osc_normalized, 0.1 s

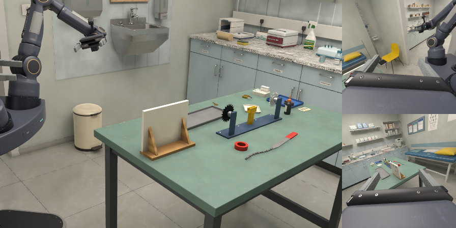R 250 -285 361, 96 27 -7, 26 -96 -12, 110. L 359 209 354, 6 -100 -7, -96 -3 -27, 110. Base. Camera 847 -1481 712, -5 93 -36, 100 8 6

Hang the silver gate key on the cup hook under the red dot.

[0.001, 0.004, 0.001, 0.000, 0.000, 0.000, -1.00, 0.001, 0.004, -0.001, 0.000, 0.000, 0.000, -1.00, 0.021, 0.208, -0.091]
